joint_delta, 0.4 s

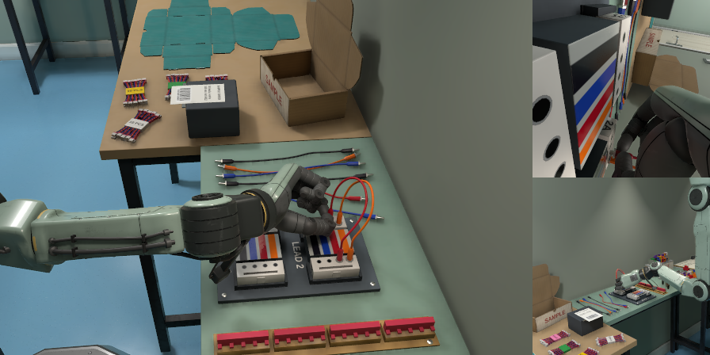R joints 10 -9 109 58 -59 -134, 586 72 48, 89 2 -46, -1 100 2, 0, tips 20 46 128, 24 66 133, 9 54 76, -14 51 68. Torso joints 618. Base. Camera 416 -525 633, 8 77 -64, 100 -9 1

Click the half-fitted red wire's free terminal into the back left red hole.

R500503469509511476501t506519489i505479485m500500499r500500499 B500500500
